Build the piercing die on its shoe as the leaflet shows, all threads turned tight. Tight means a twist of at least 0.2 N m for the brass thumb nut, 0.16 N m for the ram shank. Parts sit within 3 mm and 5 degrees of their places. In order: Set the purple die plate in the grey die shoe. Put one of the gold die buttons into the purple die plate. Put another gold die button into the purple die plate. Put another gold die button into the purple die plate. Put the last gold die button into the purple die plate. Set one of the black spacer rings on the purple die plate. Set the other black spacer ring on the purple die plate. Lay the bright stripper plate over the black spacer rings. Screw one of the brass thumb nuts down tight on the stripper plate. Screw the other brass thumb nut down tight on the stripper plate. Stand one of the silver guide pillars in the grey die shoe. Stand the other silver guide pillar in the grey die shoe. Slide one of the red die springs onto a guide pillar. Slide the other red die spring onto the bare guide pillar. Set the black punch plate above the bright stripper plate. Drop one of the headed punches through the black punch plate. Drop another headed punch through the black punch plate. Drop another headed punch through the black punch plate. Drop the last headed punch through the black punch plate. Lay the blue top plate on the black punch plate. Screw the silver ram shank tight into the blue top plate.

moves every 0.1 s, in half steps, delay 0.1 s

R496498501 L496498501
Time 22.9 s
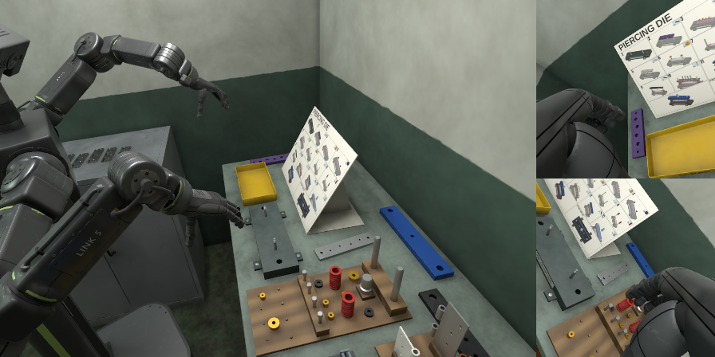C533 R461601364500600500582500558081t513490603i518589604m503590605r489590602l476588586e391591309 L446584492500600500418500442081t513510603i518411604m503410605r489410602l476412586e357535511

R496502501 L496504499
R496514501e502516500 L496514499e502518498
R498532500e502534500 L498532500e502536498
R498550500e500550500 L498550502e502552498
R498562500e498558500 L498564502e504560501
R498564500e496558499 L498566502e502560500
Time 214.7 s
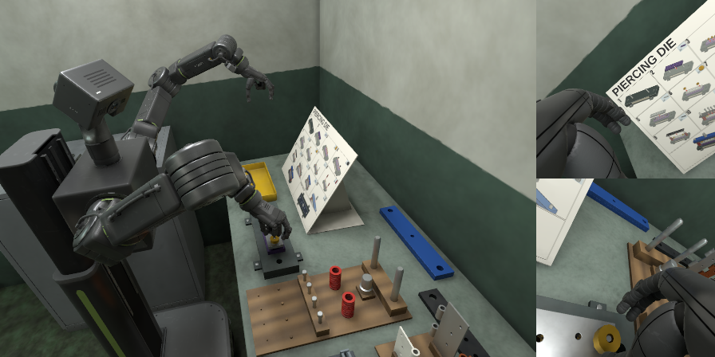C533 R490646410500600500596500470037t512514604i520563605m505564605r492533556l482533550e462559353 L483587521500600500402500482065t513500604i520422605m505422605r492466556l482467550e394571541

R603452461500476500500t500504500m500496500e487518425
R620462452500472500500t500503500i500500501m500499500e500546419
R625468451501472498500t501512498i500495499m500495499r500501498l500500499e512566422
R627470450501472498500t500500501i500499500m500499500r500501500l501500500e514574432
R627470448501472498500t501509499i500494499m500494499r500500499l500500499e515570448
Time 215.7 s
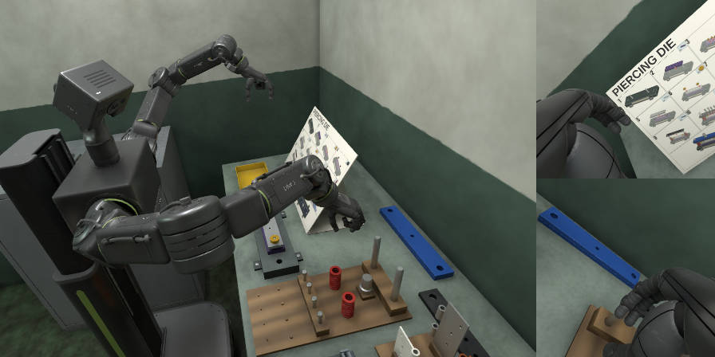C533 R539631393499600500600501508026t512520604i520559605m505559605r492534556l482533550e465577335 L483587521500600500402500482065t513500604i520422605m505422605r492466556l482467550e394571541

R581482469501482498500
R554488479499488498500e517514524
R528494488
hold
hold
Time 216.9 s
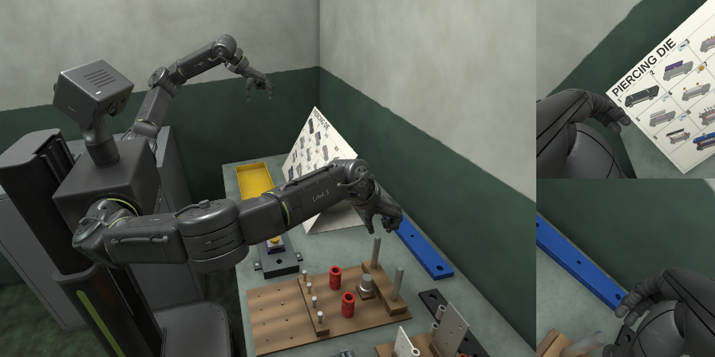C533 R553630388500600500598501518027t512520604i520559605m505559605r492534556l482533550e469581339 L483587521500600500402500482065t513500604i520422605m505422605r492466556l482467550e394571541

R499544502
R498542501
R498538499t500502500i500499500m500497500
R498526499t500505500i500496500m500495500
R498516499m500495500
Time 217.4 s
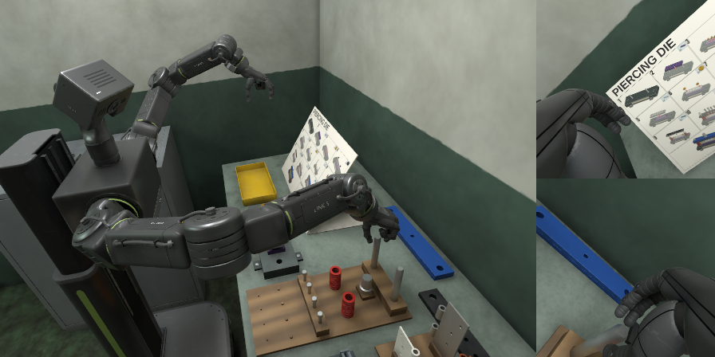C533 R553638388500600500598499518023t513521604i520558605m505557605r492534556l482533550e470584338 L483587521500600500402500482065t513500604i520422605m505422605r492466556l482467550e394571541

Rt500504500i500496500m500495500
Rt500504500i500496500m500495500
Ri500496500m500495500
Rt500504500i500496500m500495500
Rt500499500i500496500m500499499
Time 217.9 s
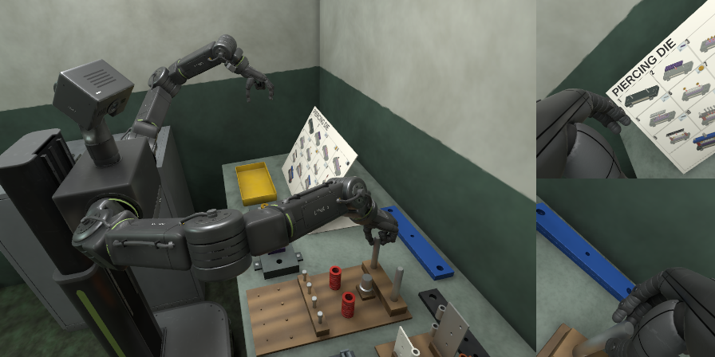C533 R553639388501600500598499518012t513526605i520552605m505550606r492534556l482533550e470584338 L483587521500600500402500482065t513500604i520422605m505422605r492466556l482467550e394571541

Ri500496500m500500499
Ri500496500
Ri500496500
Rt500503500i500500499m500499500
Rt501509498i500499499m500497499r500500499l501500499
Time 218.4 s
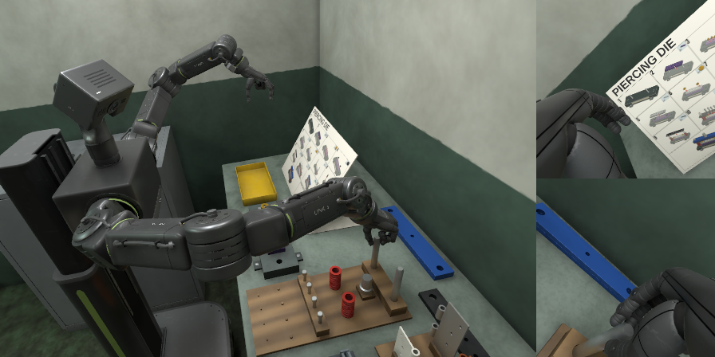C533 R553639388501600500598499518012t512524605i520547605m505550605r492534556l482533550e470584338 L483587521500600500402500482065t513500604i520422605m505422605r492466556l482467550e394571541

R498498499r500500497l501500498
R498494499i499497499
R498482499t501508498i499495499m499496498l500500498
R498460499t501509497i499495498m499495497r500500498l500500498
R496434501t501510497i499495498r500500498e493474506
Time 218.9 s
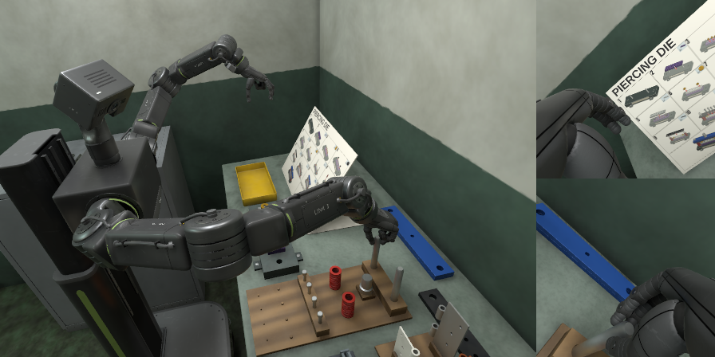C533 R553638388500600500598500518009t513527604i520548605m505550605r492534553l482533548e469584338 L483587521500600500402500482065t513500604i520422605m505422605r492466556l482467550e394571541

R493410504t501512496i499494498m500494498r500500498l501500498e493462510
R480398516t501513496m500494498r500500498e491456513
R462400535i499493498r500500498l500500498e487452512
R438422559t501514495m500493497r500500498e484454511
R418450579i498493497r500500498l500500498e485456513
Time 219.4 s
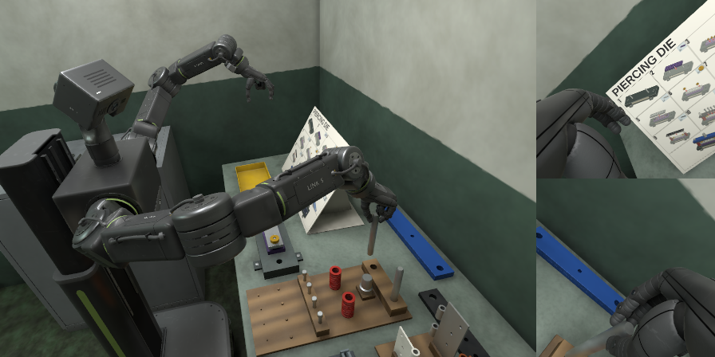C533 R548619393501600500598499518008t513528604i520547605m505549605r492534550l482533545e466575339 L483587521500600500402500482065t513500604i520422605m505422605r492466556l482467550e394571541

R405474591r500501498l500501499e486460516
R400486594e490462524
R396492597e492464531
R396494597e494464539
R396496597t501514496r499501499l500501499e496464547
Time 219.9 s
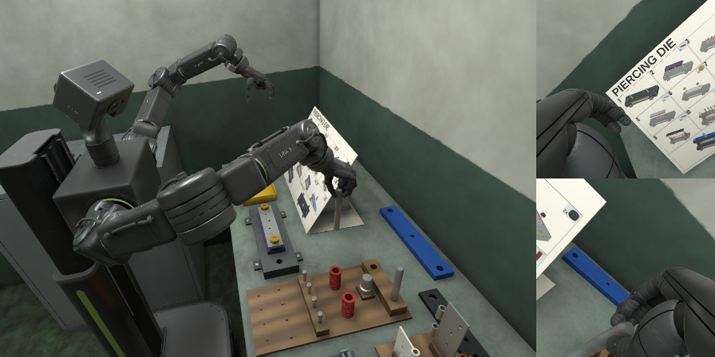C533 R528616412501600500598499518008t513528604i520548605m505549605r492535548l482534544e464567344 L483587521500600500402500482065t513500604i520422605m505422605r492466556l482467550e394571541

R396494597e496464553
R396494597501498502500e496464561
R396494597
R396494597
R398492597501500502500
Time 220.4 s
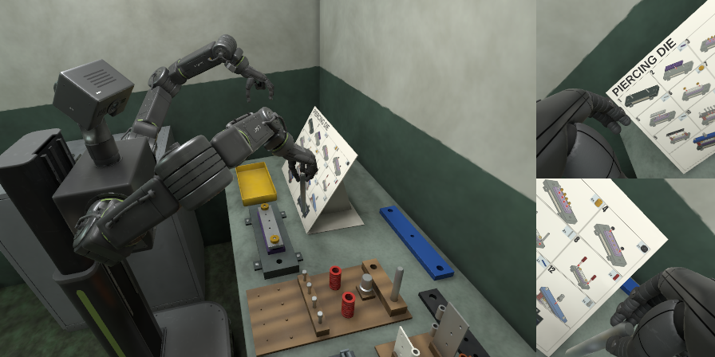C533 R507615433501600500598499519008t513528604i520548605m505549605r491535547l482535543e462559356 L483587521500600500402500482065t513500604i520422605m505422605r492466556l482467550e394571541

R398494597e487470587
R398496597e484472592
R399506592e483478594
R406524586e486490593
R420550572e493504587
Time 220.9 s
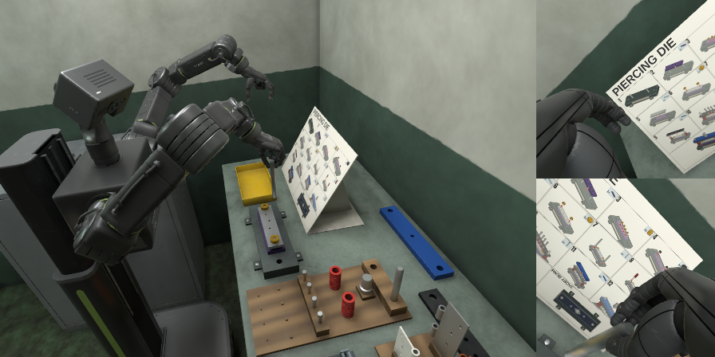C533 R487616453500600500598500518008t513528604i520548605m505549605r491535547l482535543e459553374 L483587522500600500402500482065t513500604i520422605m505422605r492466556l482467550e394571541

R442576552e502518574
R463582531e510524557
R483572513e513526538
R492550502e510520522
R496530499
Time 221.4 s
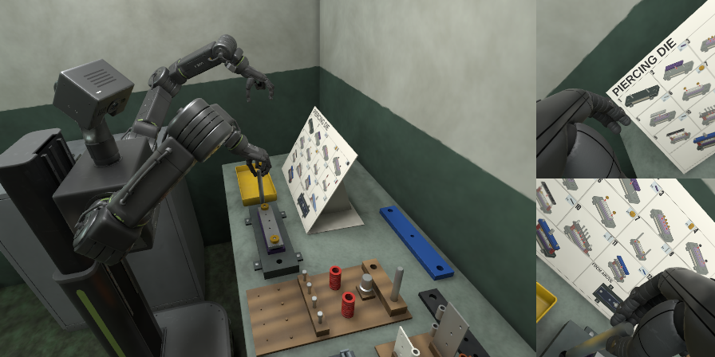C533 R479631461500600500598500519008t513528604i520548605m505549605r491535547l482535543e460557386 L483587521500600500402500482065t513500604i520422605m505422605r492466556l482467550e394571541

hold
hold
hold
R499498496
hold
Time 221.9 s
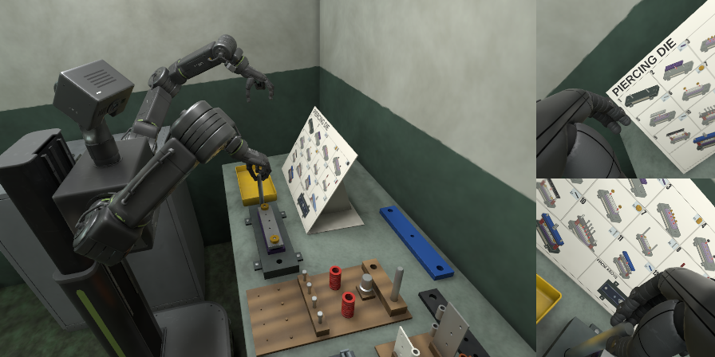C533 R479633461500600500598500519008t513528604i520548605m505549605r491535547l482535543e461558386 L483587521500600500402500482065t513500604i520422605m505422605r492466556l482467550e394571541

hold
R499498498498500499500
R502500499497500497500
R502502499
R500504500
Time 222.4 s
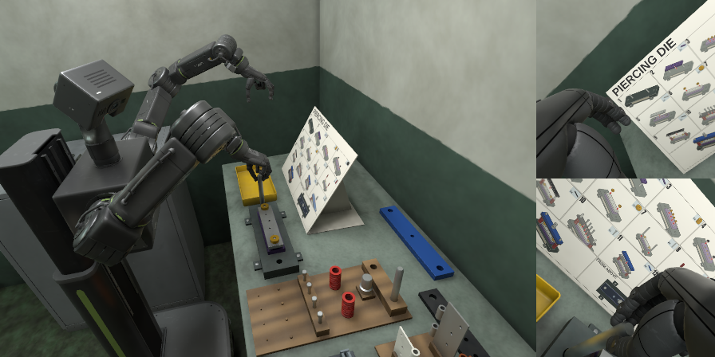C533 R480633461501600499598499519008t513528604i520548605m505549605r491535547l482535543e461558387 L483587521500600500402500482065t513500604i520422605m505422605r492466556l482467550e394571541

R498506499
R498512499
R497522497
R499530496
R499530496
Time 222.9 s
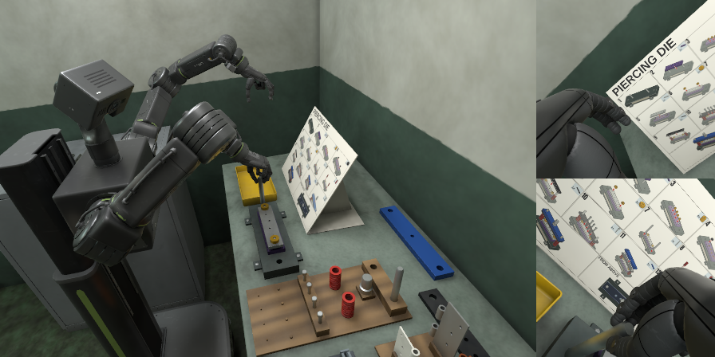C533 R480637461501600499598499519008t513528604i520548605m505549605r491535547l482535543e461560388 L483587521500600500402500482065t513500604i520422605m505422605r492466556l482467550e394571541

R499524498e514520506
R498514499e512518505
hold
hold
hold
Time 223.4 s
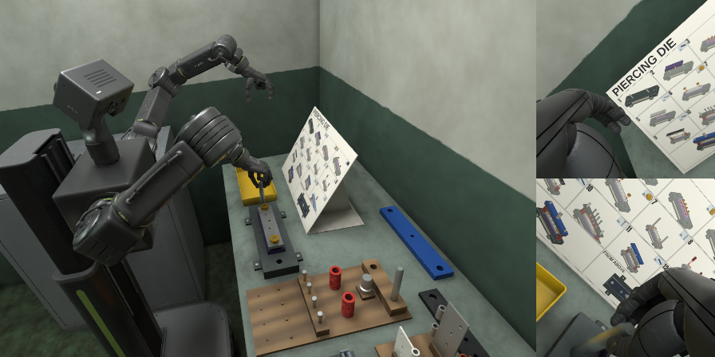C533 R480640461501600499598499519008t513528604i520547605m505549605r491535547l482535543e463562389 L483587521500600500402500482065t513500604i520422605m505422605r492466556l482467550e394571541

hold
Rt500507498i499497499m500496498
Rt501500500i500500501m500499500
Rt500499500i500501500m500501500
R499494496t500499500i500502500m500502500
R499474496t500498500i500502499m500503500
R502454493t500498500i500503500m500503500
R519442472t500493500i500508500m500507500r500500502l500500502
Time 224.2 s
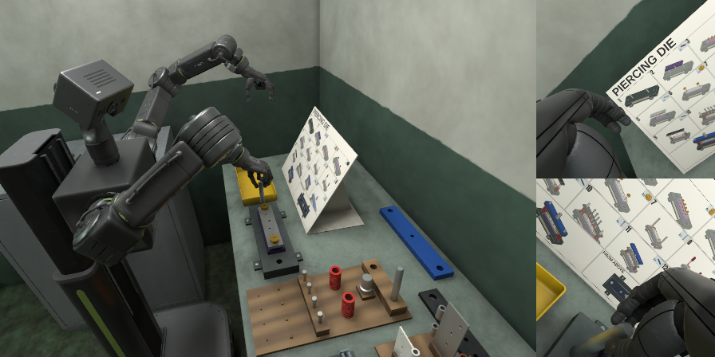C533 R480638461501600499598499519014t513525605i520550605m506552605r491535547l482535543e463561388 L483587521500600500402500482065t513500604i520422605m505422605r492466556l482467550e394571541

R539444446t500495499i500508500r500499503l500499503
R562462416t500497500m500505500r500499507l501497504e508488409
R578480399t500499500i500503500r500499505l501499504e511500397
R585492389l500500503e511508391
R587496387r500500502l500500502e509518392
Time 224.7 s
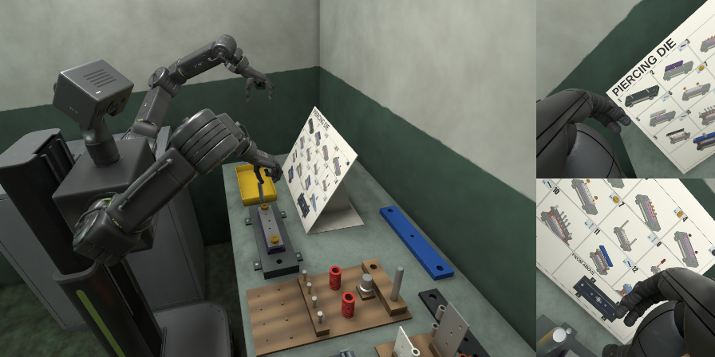C533 R490630448501600499598499519027t513519605i520558605m506559605r491534553l482533548e464559369 L483587521500600500402500482065t513500604i520422605m505422605r492466556l482467550e394571541

R588498384e503520393
R588498384500500500500r500500502e499526399
R588498384l501500501e496528404
R589496386e494532410
R589496386e492532419
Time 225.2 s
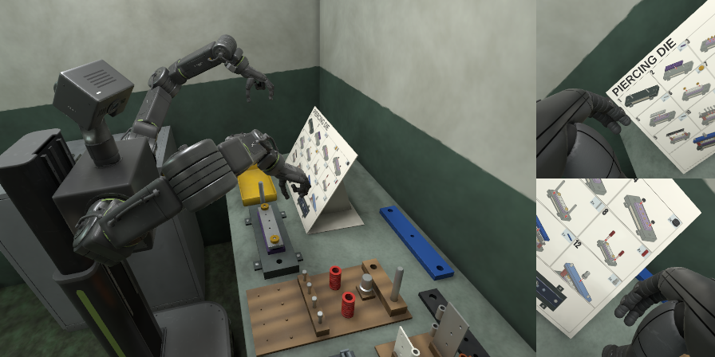C533 R509629424501600499598499519027t512519605i520559605m506559605r491534556l482533550e464564348 L483587521500600500402500482065t513500604i520422605m505422605r492466556l482467550e394571541

R587498387e490534426
R586498385e490534434
R587498387500500500500e493546438
R588498384e500554446
R589498386
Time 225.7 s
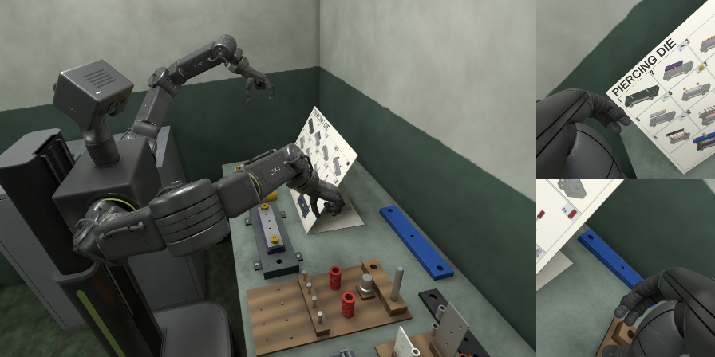C533 R527629401500600500598500519027t512519605i520559605m506559605r491534556l482533550e462572333 L483587521500600500402500482065t513500604i520422605m505422605r492466556l482467550e394571541

R588498384
R587498387
R587496387
R585496389e513528501
R576496402502502499500
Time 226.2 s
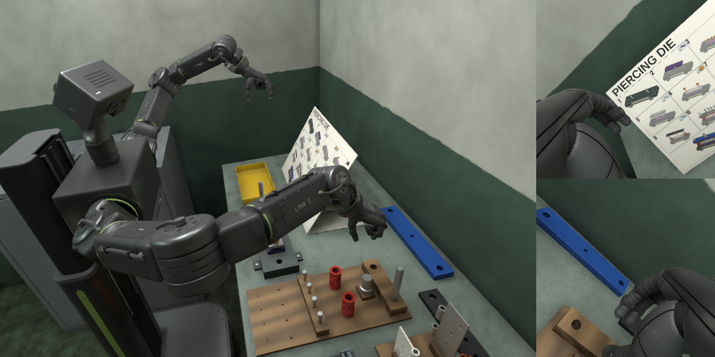C533 R546629378500600500598500519027t512519605i520559605m506559605r491534556l482533550e463581328 L483587521500600500402500482065t513500604i520422605m505422605r492466556l482467550e394571541

R563496420
R543496445
R526498466499500498500
R512498482
hold
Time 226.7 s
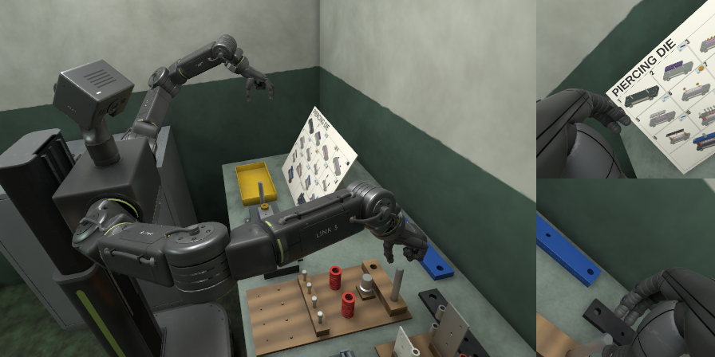C533 R557628364499600501598500519027t512519605i520559605m506559605r491534556l482533550e465584330 L483587521500600500402500482065t513500604i520422605m505422605r492466556l482467550e394571541

hold
hold
hold
hold
hold
R497498503
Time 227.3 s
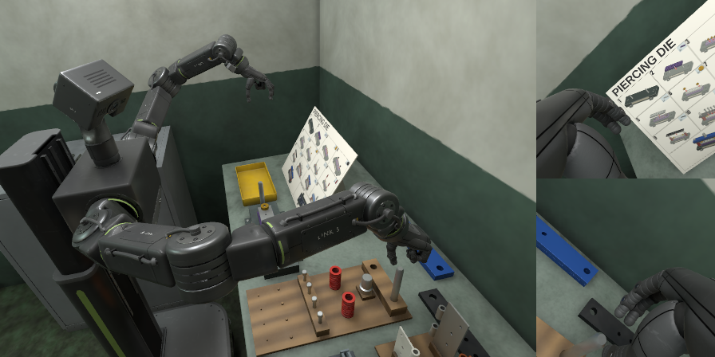C533 R558628363500600500598500519027t512519605i520559605m506559605r491534556l482533550e465584330 L483587521500600500402500482065t513500604i520422605m505422605r492466556l482467550e394571541

hold
hold
hold
hold
R498512499
R498526499
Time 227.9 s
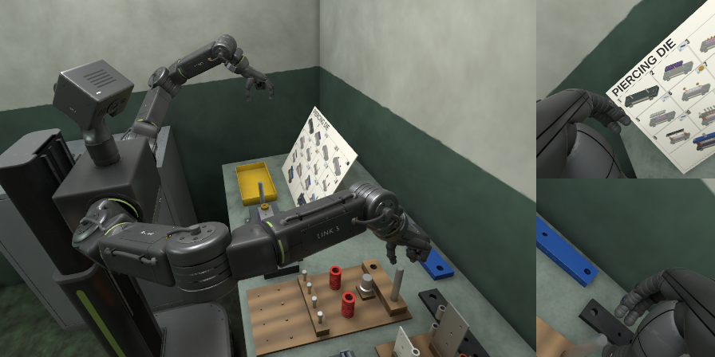C533 R558628364500600500598500519027t512519605i520559605m506559605r491534556l482533550e465584330 L483587521500600500402500482065t513500604i520422605m505422605r492466556l482467550e394571541

R498540499
R498544499
R496542499
R496538499t500504500i500498500m500497500
R496526499t500506500i500496500m500495500
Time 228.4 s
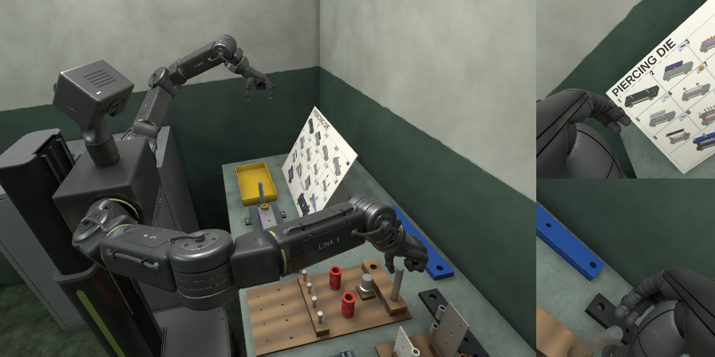C533 R557637363500600500598500519026t513520605i520558605m506559605r491534556l482533550e465588329 L483587521500600500402500482065t513500604i520422605m505422605r492466556l482467550e394571541

R498516501
Rt500505500i500496500m500495500
Rt500505500i500496500m500495500
R498500499t500505500i500496500m500495500
Rt500505500i500496500m500495500
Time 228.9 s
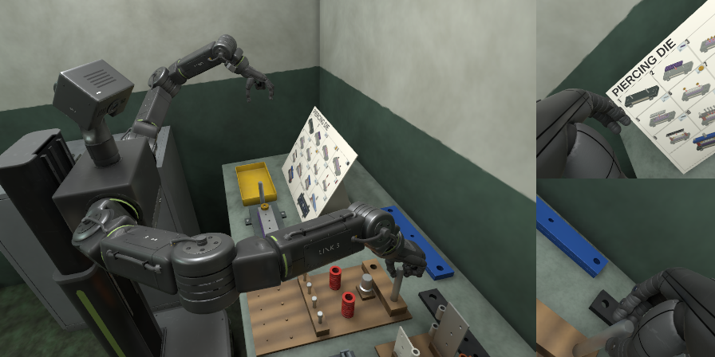C533 R557639363500600500598500519012t513527605i520552605m506552606r491534556l482533550e466589329 L483587521500600500402500482065t513500604i520422605m505422605r492466556l482467550e394571541

Rt500500499i500496501m499500500
Rt500500499i500497500
Rt500509497i500499499m500496498r500500499
Rt501515496i499497498m500493497r500500497l500500498
Rt501512497i499498498m500495498
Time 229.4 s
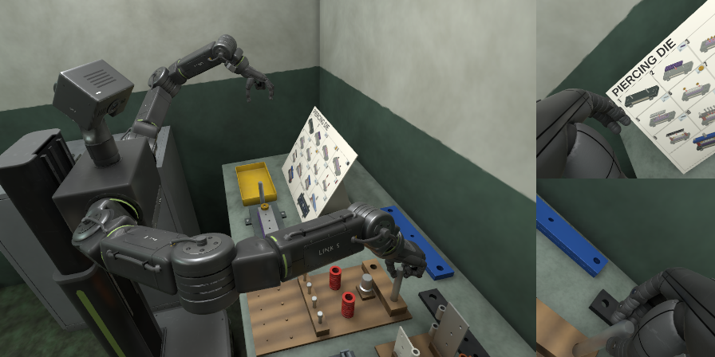C533 R557640363500600500598500519009t513529604i520551605m505551605r491534555l482533549e466589329 L483587521500600500402500482065t513500604i520422605m505422605r492466556l482467550e394571541

Rt501511497i499496498m500494498
R498496501i499495498r500500498l501500498
R498494501r500500498
R498480501t501511497m499493497r500500498l501500498e502486508
R498460501r500500498l500500498
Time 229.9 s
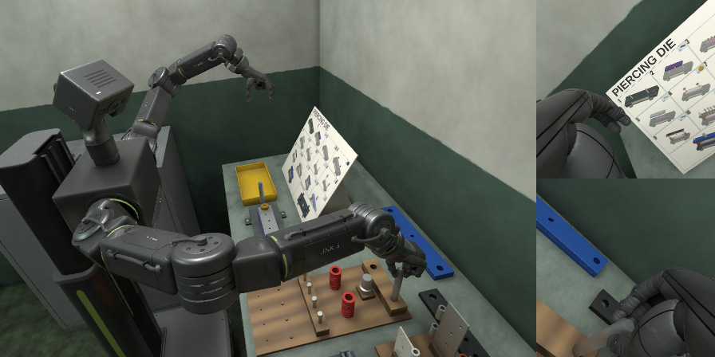C533 R558639363500600500598500519009t513529604i520551605m506551606r492534552l483533546e466589329 L483587521500600500402500482065t513500604i520422605m505422605r492466556l482467550e394571541

R496434501i499494499r500500498
R492408502t501513495i499493498m500492496r500500498l500500498
R483396507t501515495m500491496r500501498l500501498
R467392515i499493497
R442412529r500501498e471454485
